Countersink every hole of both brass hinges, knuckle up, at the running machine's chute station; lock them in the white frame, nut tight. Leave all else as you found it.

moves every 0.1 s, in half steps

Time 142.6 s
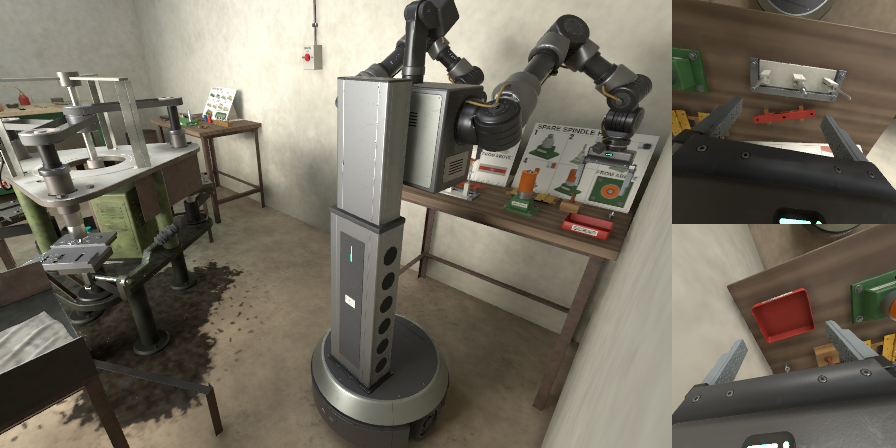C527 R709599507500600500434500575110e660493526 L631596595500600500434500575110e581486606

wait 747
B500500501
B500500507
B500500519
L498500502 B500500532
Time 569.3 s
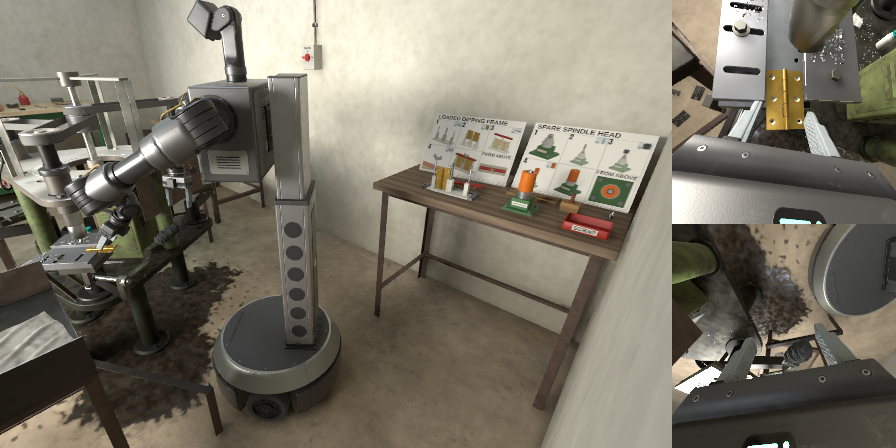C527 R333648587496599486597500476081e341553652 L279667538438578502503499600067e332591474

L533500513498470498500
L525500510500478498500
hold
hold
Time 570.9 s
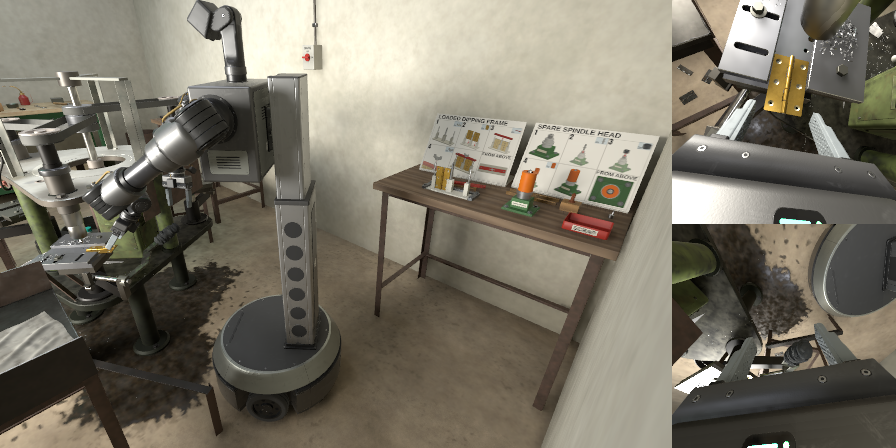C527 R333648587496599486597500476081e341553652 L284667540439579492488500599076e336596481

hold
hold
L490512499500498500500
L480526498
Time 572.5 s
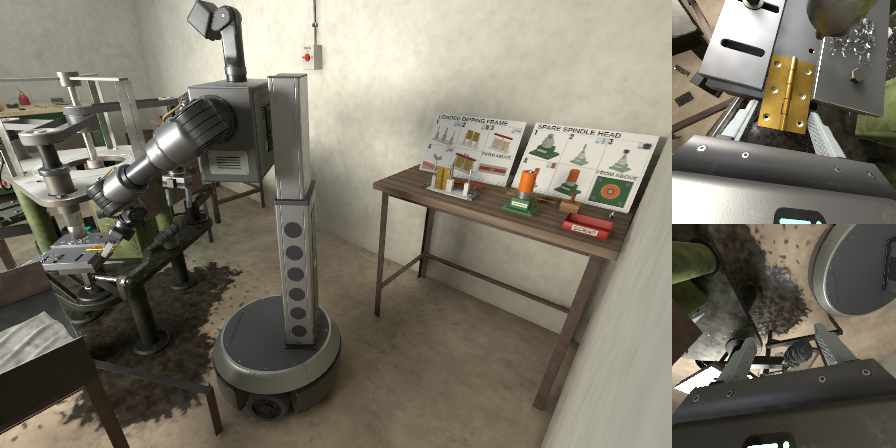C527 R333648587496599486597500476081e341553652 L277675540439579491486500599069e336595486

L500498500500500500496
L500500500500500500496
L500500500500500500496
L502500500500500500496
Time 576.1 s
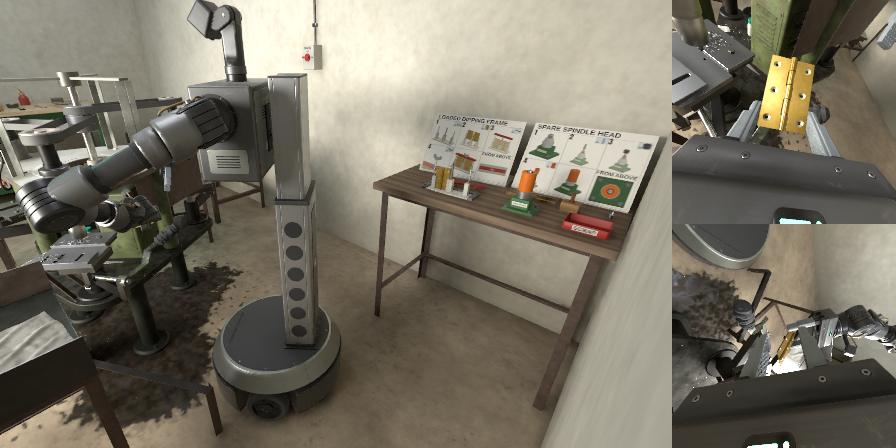C527 R333621571520568429545429445040e354554669 L322643537457553573584494554062e340580428

R488488463485524473500 L542470498515536513500
R486486463485522473500 L542470500515534513500e509484473
R487488465486522475500 L538474500513532511500
R489488467486520477500 L530478499511528509500
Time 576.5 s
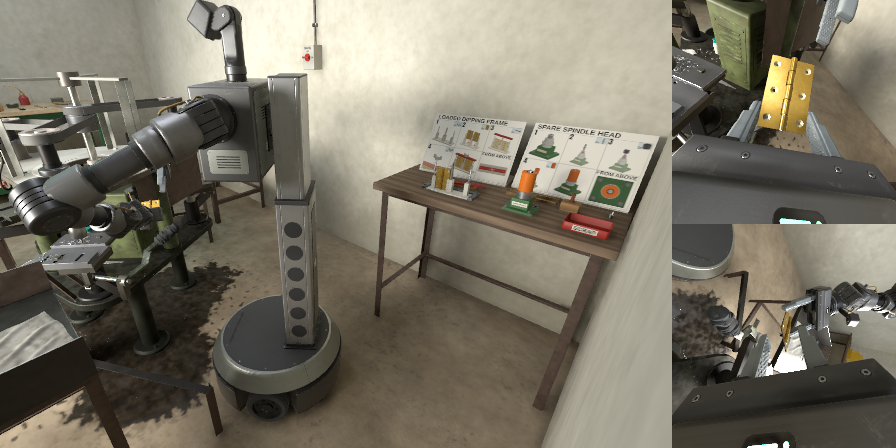C527 R330619563520557420522418448040e354560668 L330637537472542586595498532062e342577422

R492492475488516483500 L524484498509520507500
R492494483493510489500 L516488498507514505500
R495496492495506494500 L510492499
hold
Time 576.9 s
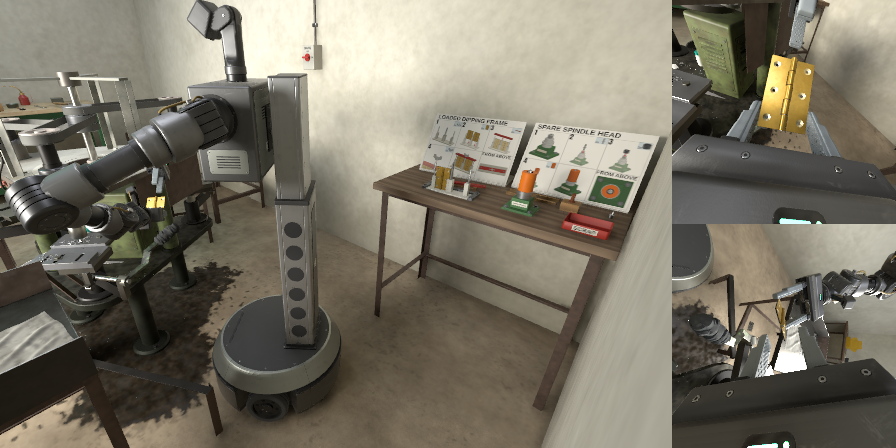C527 R329617559518550415510413451040e354564667 L334634537480538591598500521062e343575420

hold
hold
R502500500
hold
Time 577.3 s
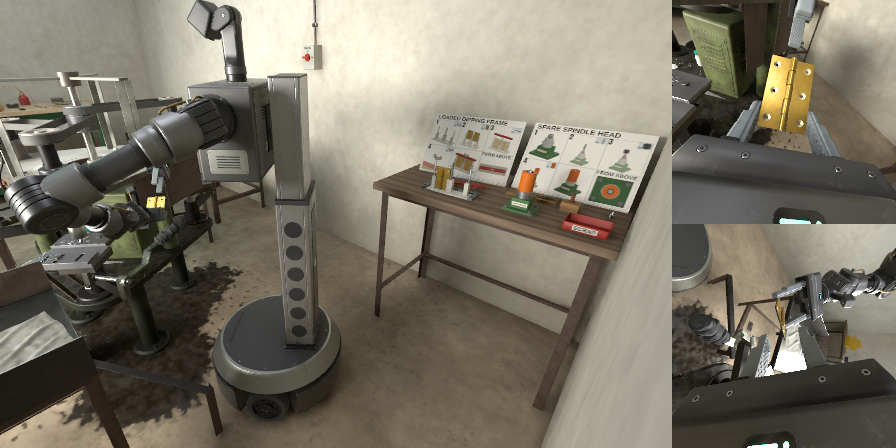C527 R329617559518550415510413451040e355564667 L334634536480538591598500521062e343575420

R502500500
R504498500
hold
hold
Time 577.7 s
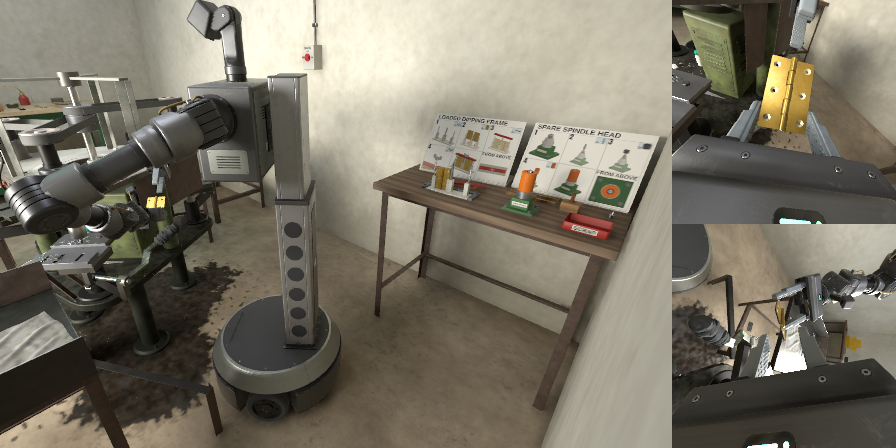C527 R329617559518550415510413451040e355564667 L334634537480538591598500521062e343575420

L500500500
hold
hold
R500500500
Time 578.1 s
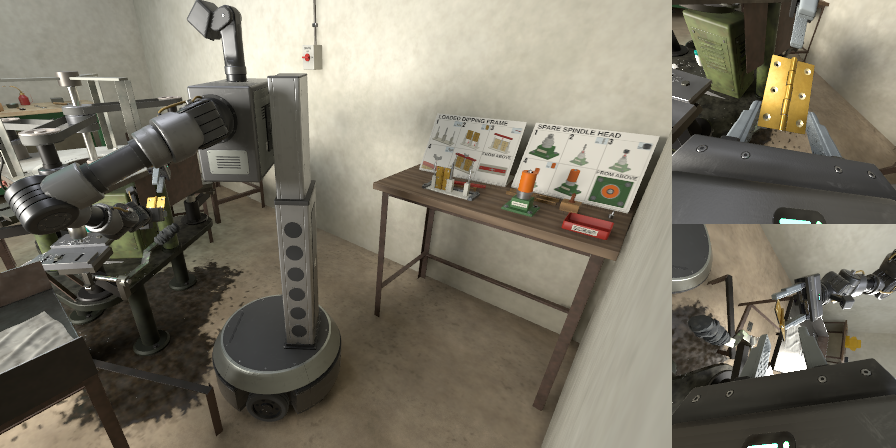C527 R329617559518550415510413451040e355564667 L334634537480538591598500521062e343575420

hold
hold
hold
hold
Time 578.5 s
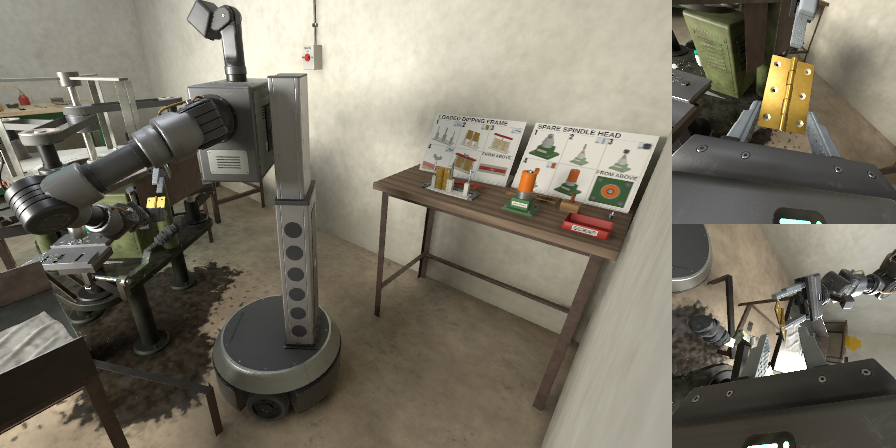C527 R329617559518550415510413451040e355564667 L334634537480538591598500521062e343575420

hold
hold
hold
hold
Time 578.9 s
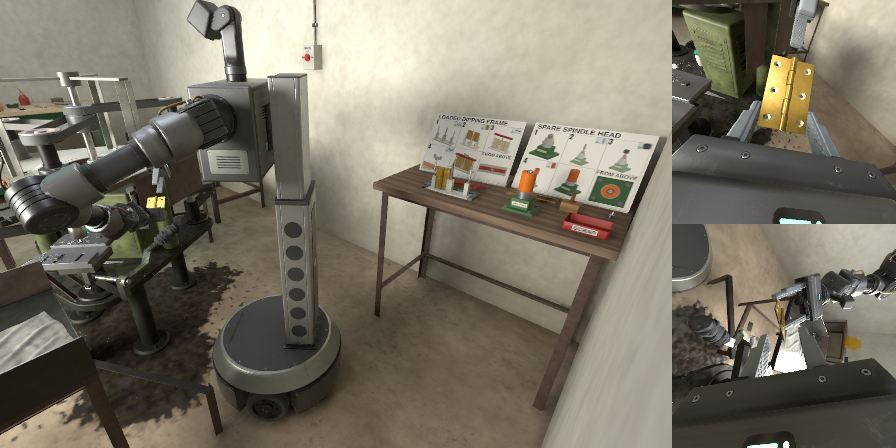C527 R329617559518550415510413451040e355564667 L334634537480538591598500521062e343575420

hold
R501508488
R504518476500498500500
R506526463e479512474
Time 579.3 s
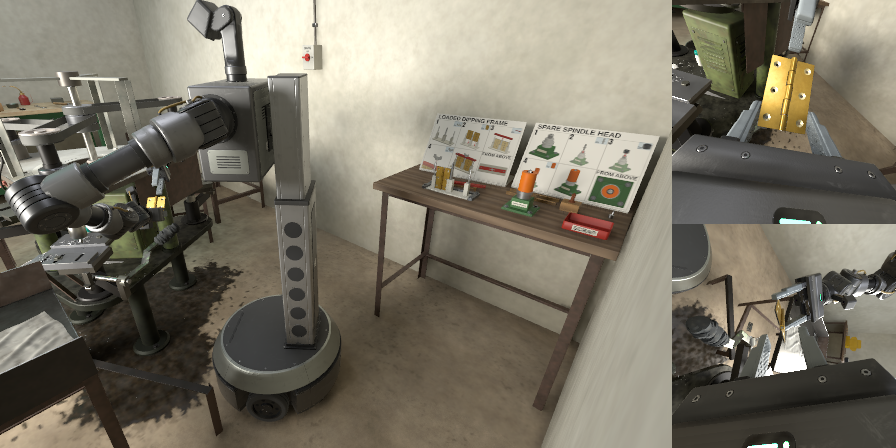C527 R329619557518550415510413451040e354565666 L334634537480538590598500521062e343575420

R506528459500498502500e477514470
R506524461500498502500e481518472
R505518467
R506514475
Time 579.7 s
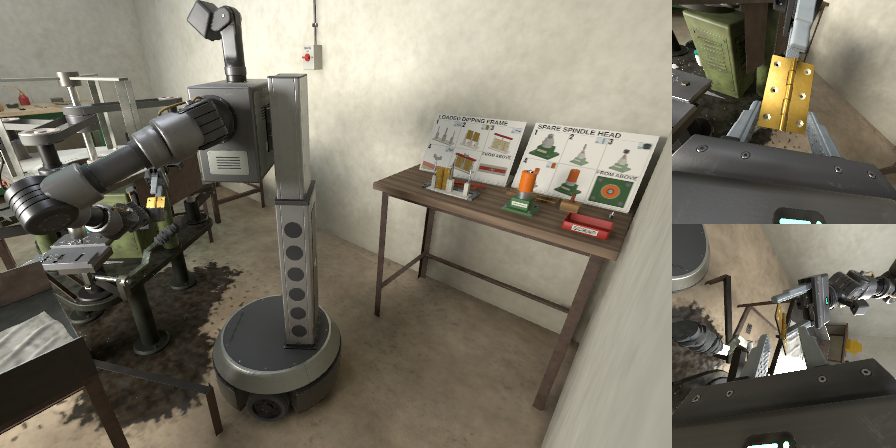C527 R331624550519550415512413451040e350568660 L334634536480538591598500521062e343575420

R506514479
R503508486
R501502494
hold
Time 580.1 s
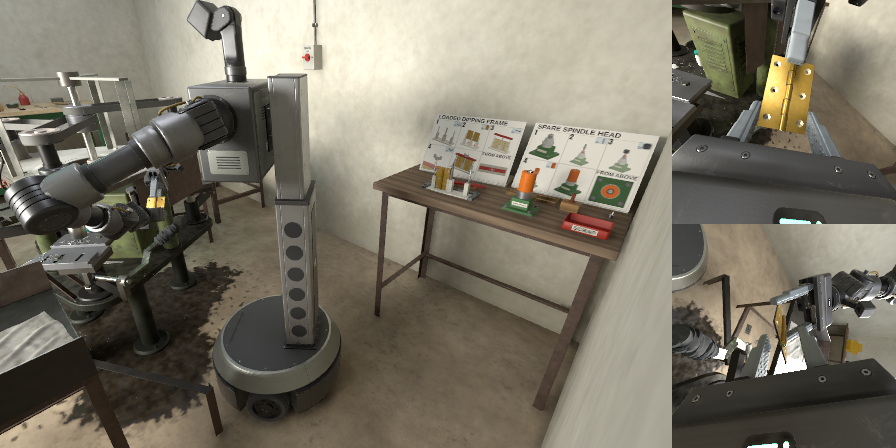C527 R331626547519550415512413451040e349570658 L334634536480538591598500521062e343575420

R502500500500500500460
hold
R500500500
hold
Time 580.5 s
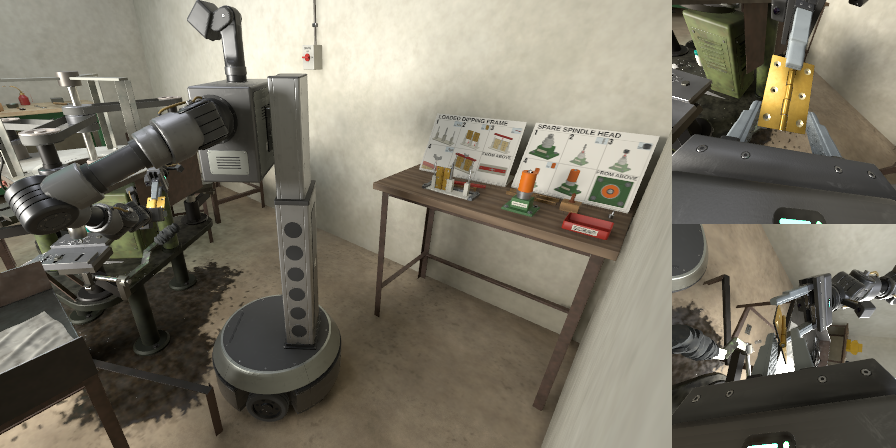C527 R331626547519550415512413451013e349570658 L334634537480538591598500521062e343575420

hold
hold
hold
hold
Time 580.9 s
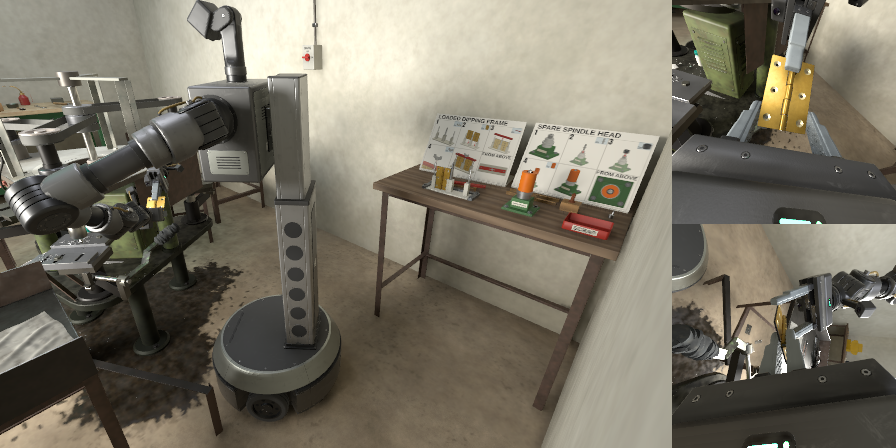C527 R331626547519550415512413451008e349570658 L334634537480538591598500521062e343575420

hold
R500498502
R500496504
hold
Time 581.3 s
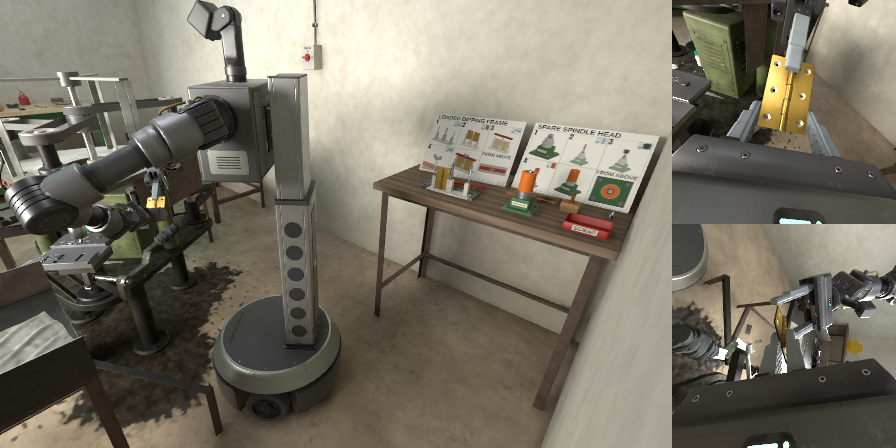C527 R331626547519550415511413451008e349570658 L334634537480538591598500521062e343575420

hold
R498498502
hold
hold
